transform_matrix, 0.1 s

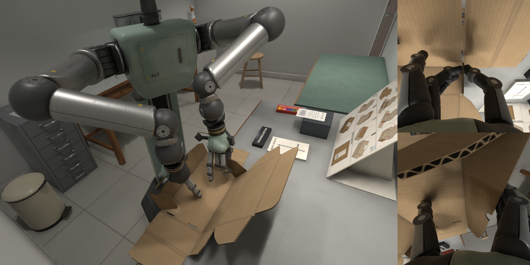R 443 -147 814, -30 14 -94, -87 -45 20, 126, tips 0 -76 145, 23 74 147, 0 74 147, -23 74 147. L 478 27 832, 15 11 -98, -43 90 4, 0, tips 0 7 143, 23 -74 147, 0 -8 140, -23 -17 146. Base. Camera 938 -312 1388, -72 38 -58, 51 85 -9
right matrix: 0.396 -0.869 -0.297 0.443 -0.881 -0.451 0.145 -0.147 -0.259 0.204 -0.944 0.814; gripper: 0.126; thumb: 0.000 -0.076 0.145; index: 0.023 0.074 0.147; middle: 0.000 0.074 0.147; ring: -0.023 0.074 0.147
left matrix: -0.889 -0.432 0.154 0.478 -0.419 0.901 0.113 0.027 -0.187 0.036 -0.982 0.832; gripper: 0.000; thumb: 0.000 0.007 0.143; index: 0.023 -0.074 0.147; middle: 0.000 -0.008 0.140; ring: -0.023 -0.017 0.146
base: 0.000 0.000 0.000

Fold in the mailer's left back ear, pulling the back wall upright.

right matrix: 0.383 -0.859 -0.341 0.443 -0.888 -0.444 0.121 -0.148 -0.256 0.256 -0.932 0.804; thumb: 0.000 -0.080 0.142
left matrix: -0.856 -0.445 0.262 0.472 -0.405 0.893 0.194 0.023 -0.321 0.060 -0.945 0.819; thumb: 0.000 -0.011 0.133; middle: 0.000 0.004 0.135
